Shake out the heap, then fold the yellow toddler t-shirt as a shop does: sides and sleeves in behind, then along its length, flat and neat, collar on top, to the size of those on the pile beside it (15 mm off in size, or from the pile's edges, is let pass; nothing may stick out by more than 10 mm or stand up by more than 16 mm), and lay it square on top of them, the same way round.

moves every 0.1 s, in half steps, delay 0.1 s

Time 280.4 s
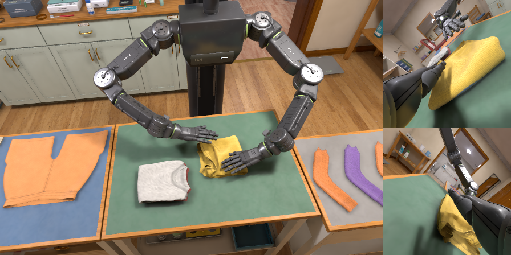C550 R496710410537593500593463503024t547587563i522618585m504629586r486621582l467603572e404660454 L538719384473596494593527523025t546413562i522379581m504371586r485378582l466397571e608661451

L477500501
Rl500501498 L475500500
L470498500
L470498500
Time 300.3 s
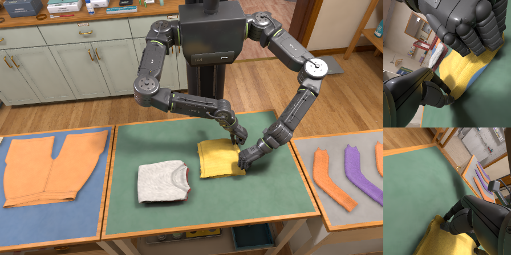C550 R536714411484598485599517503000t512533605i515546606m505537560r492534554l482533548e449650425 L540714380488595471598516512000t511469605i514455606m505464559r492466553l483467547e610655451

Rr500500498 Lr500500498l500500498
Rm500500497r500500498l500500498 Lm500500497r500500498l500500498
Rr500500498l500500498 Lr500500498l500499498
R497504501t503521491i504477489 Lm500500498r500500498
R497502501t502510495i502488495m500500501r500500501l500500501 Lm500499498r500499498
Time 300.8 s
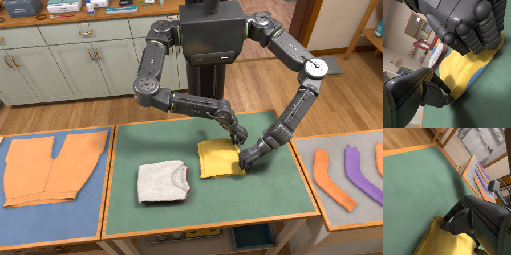C550 R536714411484598485599517503000t512533605i514545606m505537556r492534551l483533545e449650425 L540714380488595471598516512000t511469605i514455606m505463555r492466550l482467544e610655451

R499502502t501494499i500506499m500500505r500500503l500500503 Ll500499499
R499500502t501485500i499515499m500500505
R501500503t501484500i499516499m500500505 Lr500499499
R502498501t501485500i499514499m500500502r500500502l500500502 Ll500499500
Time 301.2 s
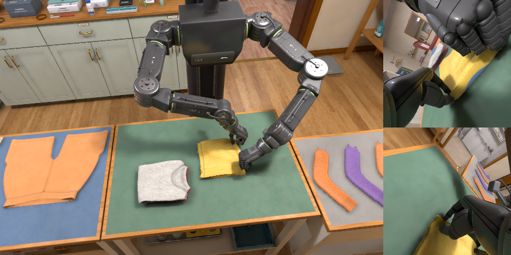C550 R536714411484598485599517503008t512525604i513554605m505537560r492534553l482533548e449650425 L540715380488595471598516512000t511469605i514456606m505462553r492465548l482466543e610655451

R502496501t501489500i500505500m500500501
R502496501500498500500i500500501 Lr499499499
R502496501t500496500i500498501l500500501
Rt500499500
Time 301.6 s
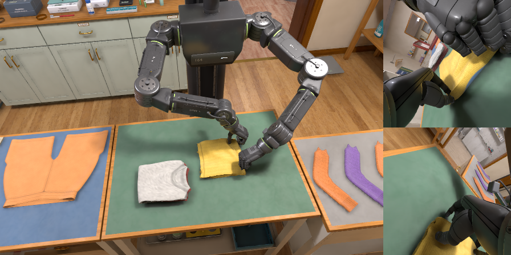C550 R537714411484598485598517504025t513512604i513563606m505536562r492534555l482533550e450649425 L540714380488595471598516512000t511469605i514456606m505462553r491464547l482465543e610655451

Rt500503500
Rt500505501
hold
hold
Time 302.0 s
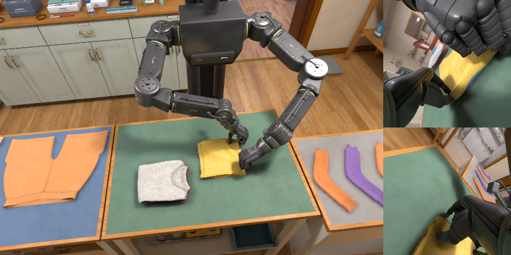C550 R537714411484598485598517504022t513515605i513562606m505536562r492534555l482533550e450649425 L540714380488595471598516512000t511469605i514456606m505462553r491464547l482465543e610655451

hold
R503488502501502503500 L498498503
R508478502501502507500t499501499 L498492503503500499500
R512472502501502510500 L498484503
R515472502502502513500 L498480503
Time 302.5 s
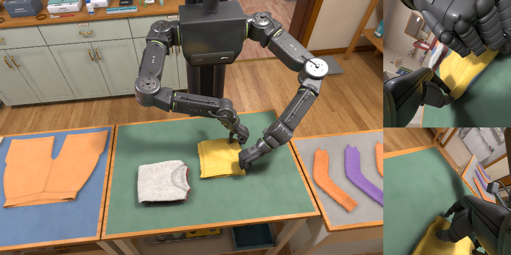C550 R537712411482597486598519504020t513517605i513562606m505536562r492534555l482533550e451648425 L540714380488595472598516512000t511469605i514456606m505462553r491464547l482465543e610654451

R516476500502502513500 L496474503
R518480501501502514500 L494472503
R519484499500502516500 L494472503
R522486498501502519500 L494470503
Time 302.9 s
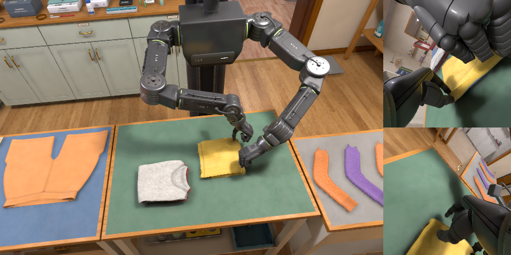C550 R540708411475596487597526503019t512517604i513562606m505536562r492534555l482533550e457645424 L540710380488595472598516512000t511469605i514456606m505462553r491464547l482465543e611652451

R524488497500502521500 L492468502
R524490497501502519500 L492470502
R516494500499502513500 L494478503
hold
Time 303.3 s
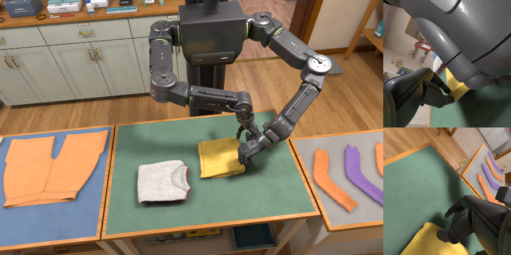C550 R544706410463592488593537502019t512517604i513562606m505536562r492534555l482533550e467642424 L539705380488595472598516512000t511468605i514456606m505462553r491464547l482465543e611650450

hold
hold
hold
hold
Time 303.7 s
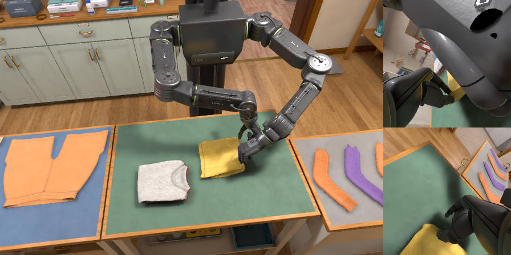C550 R545706410460591488592540501019t512517604i513562606m505536562r492534555l482533550e469642424 L539704380488595472598516512000t511468605i514456606m505462553r491464547l482465543e611649450

R497506498498500503500t500498501i500502500 L497496501507502508500
R497516494496500507500 L498492499515506515500
R498522492495502509500t500499500 L498490499518508521500
R499524490496502511500 L498490499520508522500
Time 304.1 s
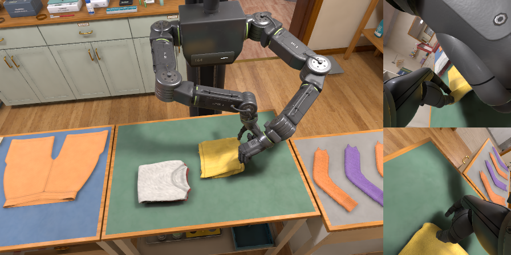C550 R545707409458590487591542501022t512515605i513563606m505537562r492534555l482533550e470642424 L538703380482596478597521512000t511468605i514456606m505462553r491464547l482465543e611651450

R496524491496502511500 L498490499520506522500
R496522491494500510500 L498492499518506521500
R496514495 L499494502512504516500
R497506498 L497496501
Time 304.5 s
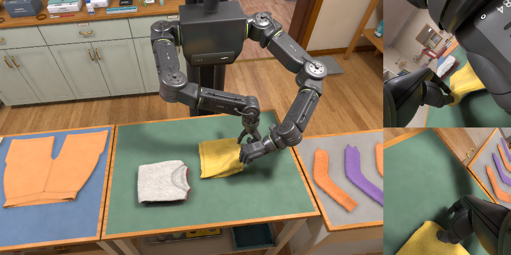C550 R544711407452587485588548499022t512516604i513564606m505537562r492534555l482533550e474644425 L538702380469594489594532511000t511468605i514456606m505462553r491464547l482465543e608656450

hold
hold
hold
R496498495t500497500i500502499
R494500490501502503500
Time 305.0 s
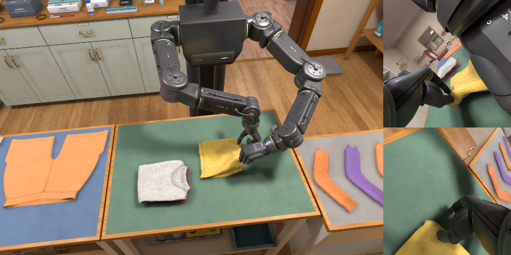C550 R544712407452586485587549499022t512516604i513564606m505537562r492534555l482533550e474644425 L538702380466594491593534511000t511468605i514456606m505462553r491464547l482465543e607657449

R491500483i500502500
R492498482
R492498482499500502500e502496501
R491498483e506494501 Le497494496
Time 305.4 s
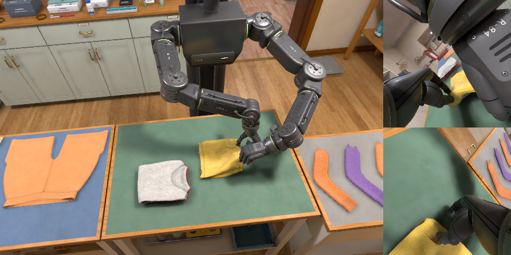C550 R543712404450586486587550498026t512513604i513566605m505537562r492534555l482533550e475644425 L538702380466594491593534511000t511468605i514456606m505462553r491464547l482465543e607657449

R494498490499500502500
R496498495
hold
hold
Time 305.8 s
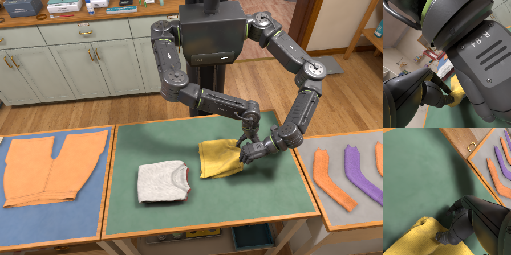C550 R542712402450585485586551498026t512513604i513566605m505537562r492534555l482533550e475643425 L538702380466594491593534511000t511468605i514456606m505462553r491464547l482465543e608656449

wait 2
R490498501
R483498502
R477498501
R477500501
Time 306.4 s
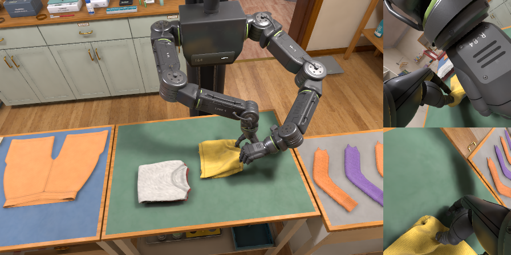C550 R541712402450585485586551498026t512513604i513566605m505537562r492534555l482533550e474643425 L538702380466594491593534511000t511468605i514456606m505462553r491464547l482465543e608656449

R477500501
R478500499
R478498499
R477498501
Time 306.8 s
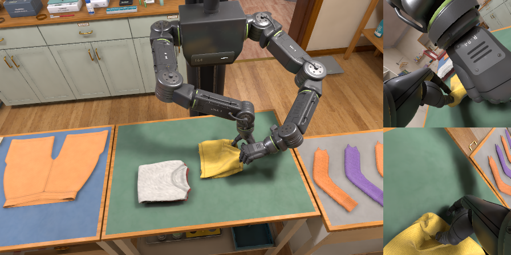C550 R537712401450585485586551498026t512513604i513566605m505537562r492534555l482533550e470643424 L538702380466594491593534511000t511468605i514456606m505462553r491464547l482465543e607656449

R477498501
R477500501
R478500499
R477500501
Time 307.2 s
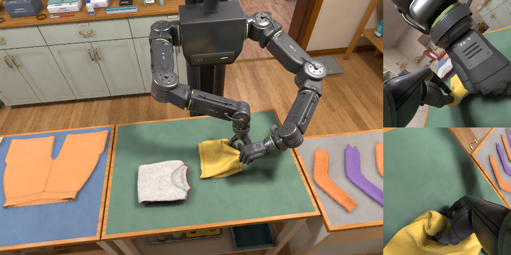C550 R533712401450585485586551498026t512513604i513566605m505537562r492534555l482533550e467642424 L538702380466594491593534511000t511468605i514456606m505462553r491464547l482465543e608656449

hold
Rt501499500
hold
hold
R507498504
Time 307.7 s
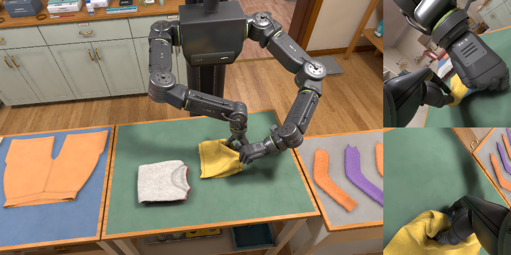C550 R531712401450585485586551498026t513513604i513566605m505537562r492534555l482533550e464642424 L538702380466594491593534511000t511468605i514456606m505462553r491464547l482465543e608656449

R513498505t500498501
R522498505
R524498506t500499500
R524498506500498500500t500501500
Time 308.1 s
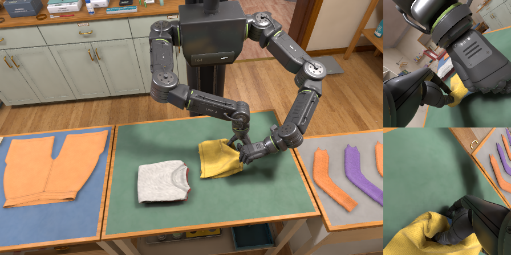C550 R534712401450585485586551498028t513511605i513566605m505537562r492534555l482533550e466643424 L538702380466594491593534511000t511468605i514456606m505462553r491464547l482465543e608656449

R522498505
R522498505t500501500
R522498505
R524498506
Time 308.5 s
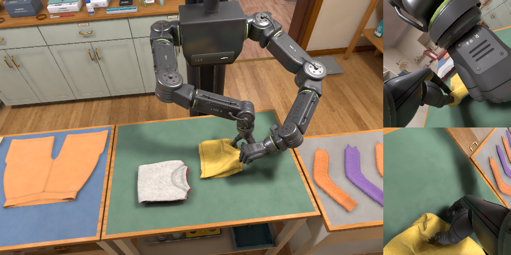C550 R538712402449585485586551499027t513512605i513566605m505537562r492534555l482533550e470643424 L538702380466594491593534511000t511468605i514456606m505462553r491464547l482465543e608656449

R521498507
R523498508
R519498506
R515498506
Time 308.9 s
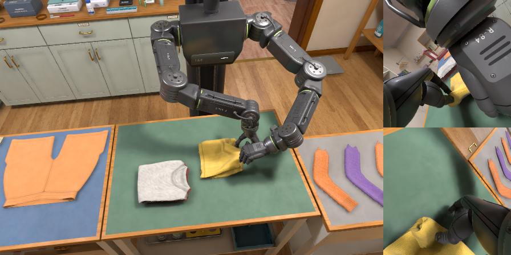C550 R542712403449585485586551499026t513512605i513566605m505537562r492534555l482533550e474644425 L538702380466594491593534511000t511468605i514456606m505462553r491464547l482465543e608656449

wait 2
R497500501
hold
R499498502499500497500t500503500i500497500
R507492508500500491500t500505500i500495500e497494498
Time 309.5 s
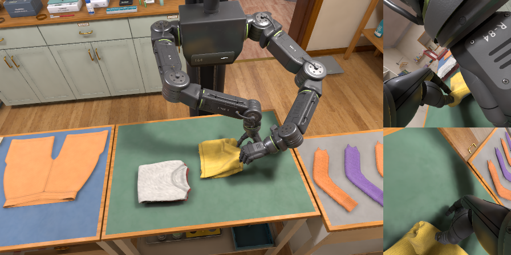C550 R544712403450585485586551499026t513512605i513566605m505537562r492534555l482533550e476644425 L538702380466594491593534511000t511468605i514456606m505462553r491464547l482465543e607656449

R515486515500498484500t500505500
R515480518500498479500t500506499i500495499
R510478519501498478500t500502500i500499500
R501476519503498479500
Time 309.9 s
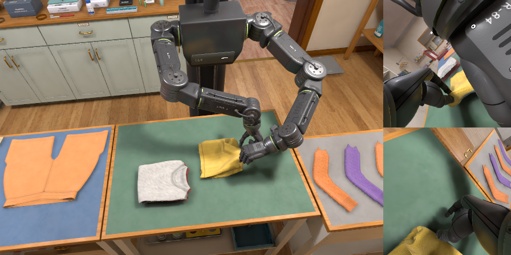C550 R546710405456589484590544499018t513518605i513561605m505537562r492534555l482533550e474643425 L538702380466594491593534511000t511468605i514456606m505462553r491464547l482465543e607656449

R494476519504498481500
R491474520505498482500
R488472521505498482500
R484470521505498482500
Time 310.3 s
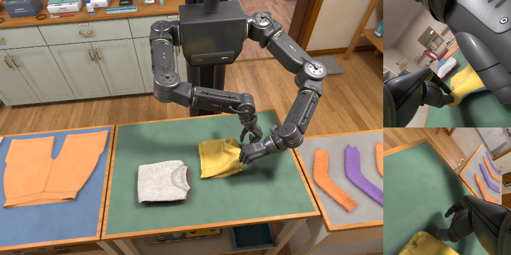C550 R547706408467593485594533501018t513518605i513561605m505537562r492534555l482533550e467643424 L538702380466594491593534511000t511468605i514456606m505462553r491464547l482465543e607656449

R480472519504498484500
R483480514
R489488508503500495500
hold
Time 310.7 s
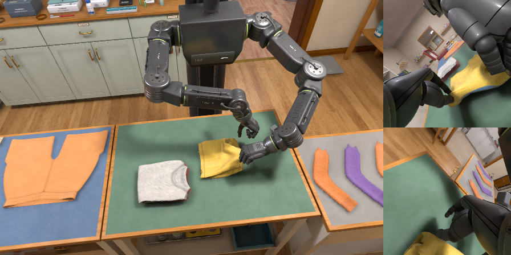C550 R544702411477596487597524503018t513518605i513561605m505537562r492534555l482533550e460642424 L538701380466594491593534511000t511468605i514456606m505462553r491464547l482465543e607656449

hold
R499500502
hold
hold
hold
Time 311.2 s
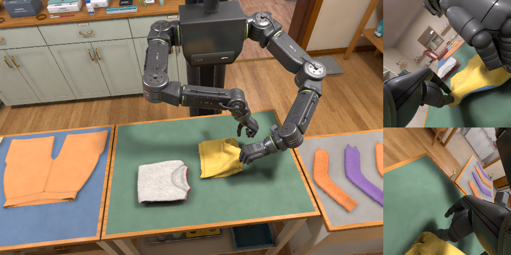C550 R544702411477597488597523503018t513518605i513561605m505537562r492534555l482533550e459642424 L538701380466594491593534511000t511468605i514456606m505462553r491464547l482465543e607656449

R499500502
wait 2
R492498502499500497500 L501508503498500495500
R486498504500498496500 L503516504496500491500
R481498505500498491500 L503522504495498488500
R479496504500498491500 L504522505493498487500
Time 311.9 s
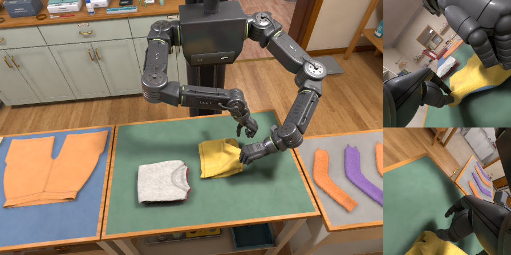C550 R543702411478597488597522503018t513518605i513561605m505537562r492534555l482533550e457643424 L538703380469594490594532510000t511468605i514456606m505462553r491464547l482465543e607656449

R479496504500500491500 L505522503493498487500
R480496503500500491500 L505522503492498489500
R482498504500498491500 L503524504493498487500
R482498504501498494500 L503522504495498488500
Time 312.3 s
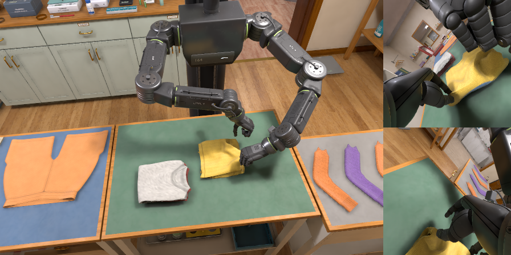C550 R540701412484598488598517504018t513518605i513561605m505537562r492534555l482533550e452644424 L539707380476596486596526511000t511468605i514456606m505462553r491464547l482465543e608656450

R486498504500498496500 L501514503496498491500
L501506503
hold
hold
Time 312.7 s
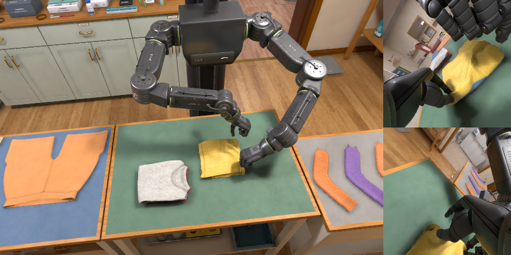C550 R538701412487598488599513505018t513518605i513561605m505537562r492534555l482533550e448645425 L540710380481597483597521511000t511468605i514456606m505462553r491464547l482465543e608655450

L502504501
L503508502
L505512503501500503500
L505512503
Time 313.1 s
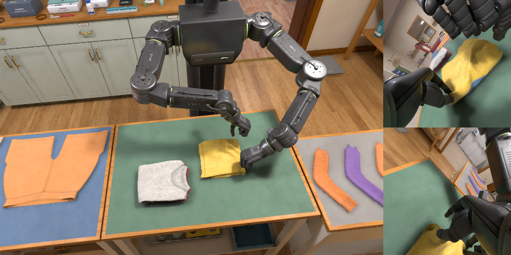C550 R538701412487598488599514505018t513518605i513561605m505537562r492534555l482533550e448645425 L541711380481597483597521511000t511468605i514456606m505462553r491464547l482465543e608656450

hold
hold
hold
Rt500497500i500502500 L499498502497498496500t504476490
R498500499t500493500i500506500 L499496502496498495500t503486495i502512495m500500502r500500501l500500501
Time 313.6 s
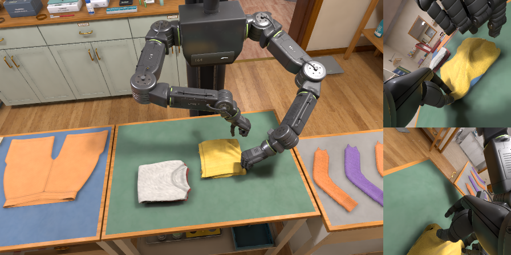C550 R538701412487598488599514505018t513518605i513561605m505537562r492534555l482533550e448645425 L541713380480597484597522511000t511468605i514456606m505462553r491464547l482465543e608657450

R497500496498502499500i500506500 L498496503494498494500t502505499i499492500m500501506r500501503l501502503
R497500496 L498496503494498494500t501519500i498478500m500501507r501503506l501501504
R497500496 L498496503494498494500t501522499i498476499m500501506r500502506l501502506
R497500498497500501500 L498494503492498493500i499483499m500500502l500501504
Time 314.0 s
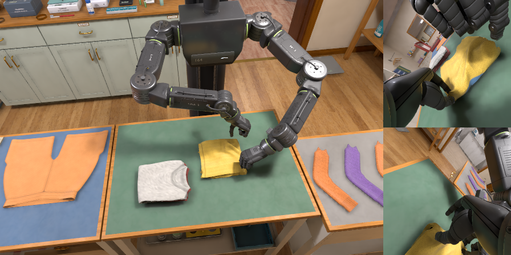C550 R538701411487598488599513504027t513512605i513567605m505537562r492534555l482533550e448645425 L541713380483597481597519512006t512474605i514448606m505464559r491465550l482466545e609656450

R497498498 L498494503492496493500t500507499i500494499m500500502r500500503
R497498498 L498494503492496493500t500501500l500500501e504484497
R497498498498500499500 L499496502495498493500
R497500496497500498500 L499494502495498493500
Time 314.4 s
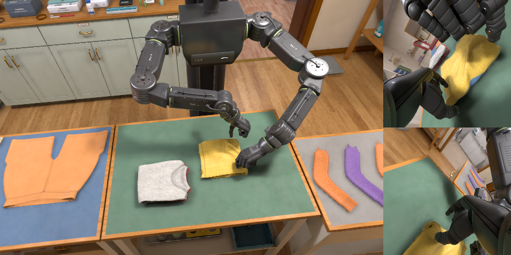C550 R538701411487598487599514504028t513511605i513567605m505537562r492534555l482533550e448645425 L541712380488596476598516513029t512490604i513432605m505464562r492466555l482467550e610654451

hold
hold
hold
hold
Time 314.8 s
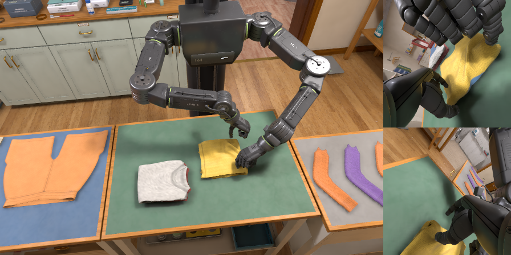C550 R537701410488598485599513504028t513511605i513567605m505537562r492534555l482533550e447645425 L542711380491596474598513514029t512489604i513432605m505464562r492466555l482467550e611652450

R499502502 L498490503
R497504501 L496480503
R497506501 L495474502
R497506501 L495472502
R500506500e505496498 L495472502499502502500
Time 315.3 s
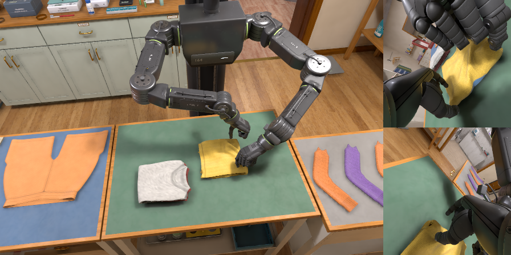C550 R537702410488598485599513504028t513511605i513567605m505537562r492534555l482533550e447645425 L541709380491596474598513514029t512489604i513432605m505464562r492466555l482467550e611650450

R500506500e505496498 L497472501
Re505496498 L497480501
hold
hold
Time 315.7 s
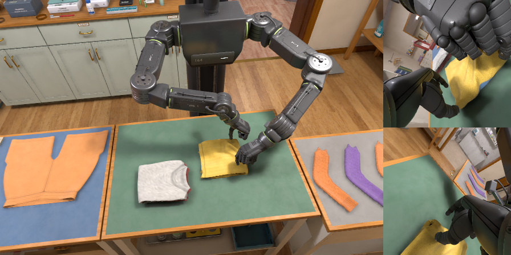C550 R537703409488598485599513504028t513511605i513567605m505537562r492534555l482533550e448645425 L541705380490596474598514513029t512489604i513432605m505464562r492466555l482467550e612649450

hold
hold
R496508503 L498508503
R496518503 L498516503
R495526502 L498524503
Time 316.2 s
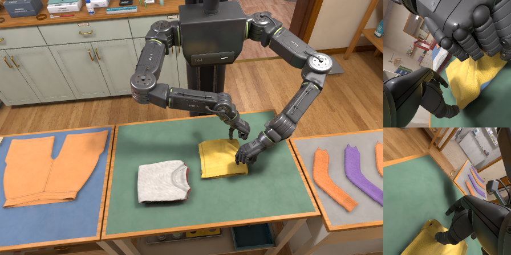C550 R537704409488598485599513504028t513511605i513567605m505537562r492534555l482533550e448645425 L541705380490596474598514513029t512489604i513432605m505464562r492466555l482467550e612649450

R496526500 L498524503501498498500
R495526502 L498524503e491508495
R495526502 L498524503e491506495
R495526502499500502500 L498524503500500500500
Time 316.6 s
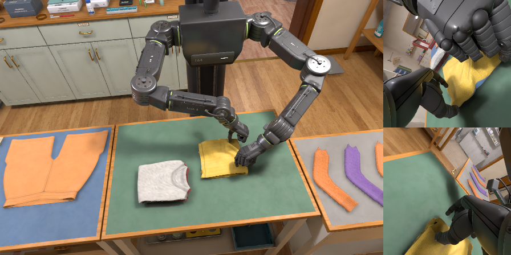C550 R537708409488598486599513504028t513511605i513567605m505537562r492534555l482533550e447647425 L541709380491596474598513514029t512489604i513432605m505464562r492466555l482467550e611651450

R495524502 L498522503
R495518502 L498514503
L498506503
hold
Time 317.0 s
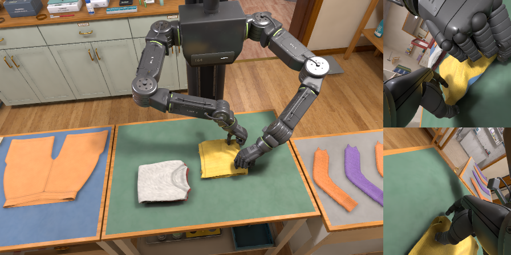C550 R536713409487598485599514504028t513511605i513567605m505537562r492534555l482533550e448650426 L540713381490596474598513514029t512489604i513432605m505464562r492466555l482467550e610652450

R499498502
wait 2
Rt500499499
R499502502 L499500502
R499506502 L499506502
R499512502 L497510501
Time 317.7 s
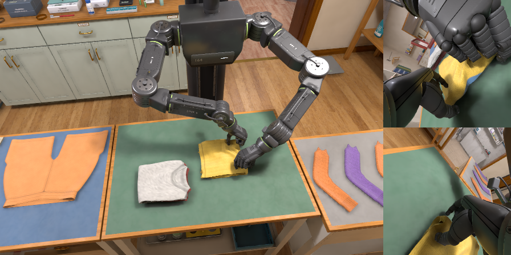C550 R536713409487598485599514504028t513511604i513567605m505537562r492534555l482533550e447650426 L540714381490596474598513514029t512489604i513432605m505464562r492466555l482467550e610653450

R497514501 L498512499
R497512501t500500501 L498512499
R497510501 L500510500i500501501
hold
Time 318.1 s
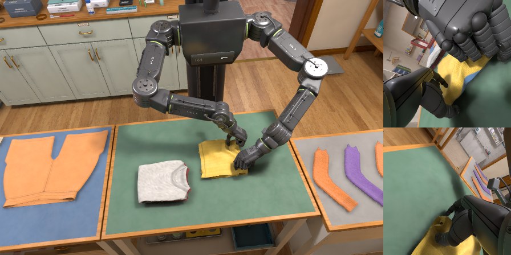C550 R536715409487598485599513504029t512510604i513567605m505537562r492534555l482533550e448651426 L540715380490596474598514514029t512489604i513432605m505464562r492466555l482467550e609654450

R498508499
R498506499502500501500
Rt501501500 Lt501500501
Ri501501500
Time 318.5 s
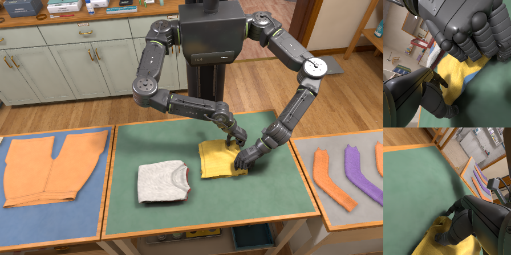C550 R536715409488598485599513504029t512510605i512567605m505537562r492534555l482533550e448651426 L540715381491596474598513514028t512489604i513432606m505464562r492466555l482467550e609654450

hold
Ri500502500 Lt501501500
R497506501t500501500
Rt500506500i500495501 L497508501t501495500i500505500
R496506500500500504500t500511500i500489501 L497506501501500503500t500489500i500511500
R493506501t500509500i500490500 L495504502500502504500t500488500i500512500
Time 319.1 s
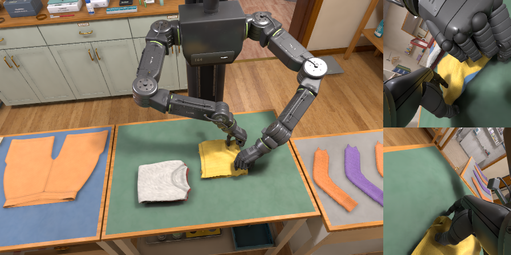C550 R536715409488598485599513504028t512511605i512567605m505537562r492534555l482533550e448651426 L540715380491596474598513514028t512489604i512433606m505464562r492466555l482467550e609654450

R489506499501502507500t501507499i501492499 L493504501501502507500t501496499i501504499
R488506498501502507500t502515497i503482496m500500498r499501498l500500498 L493504501499502506500t502489498i502513497m500500499r500500499l500500499
R488504500500502509500t502521494i504477494m500500497r500500497l501500498 L493504501499502506500t502482495i503521494m500500497r500500497l500500498
R492502502t502520494i503480494 L494504503500502504500t502478494i503523493l501500498
